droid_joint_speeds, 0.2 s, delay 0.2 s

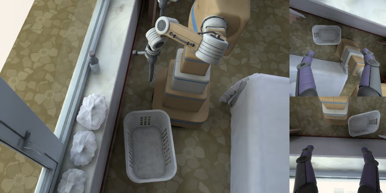R joints 121 -15 -92 88 -80 30 105, 281 35 1160, 0 0 -100, 0 100 0, 126, tips 0 -74 146, 0 74 147. L joints -8 131 19 124 -63 35 -107, 304 399 1197, 9 -6 -99, 30 -95 8, 126, tips 0 75 146, 0 -74 147. Torso joints 620. Camera 261 1077 2261, 3 -43 -90, -99 -16 4

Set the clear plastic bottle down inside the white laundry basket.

[0.01, 0.01, 0.01, 0.00, -0.01, 0.01, -0.01, 0.00, 0.000, 0.000, 0.000, 0.000, 0.000, 0.000, 0.77, -0.52, -0.85, -0.19, 0.03, -0.22, 0.93, 0.00, 0.000, 0.000, 0.000, 0.000, 0.000, 0.000, -0.005]
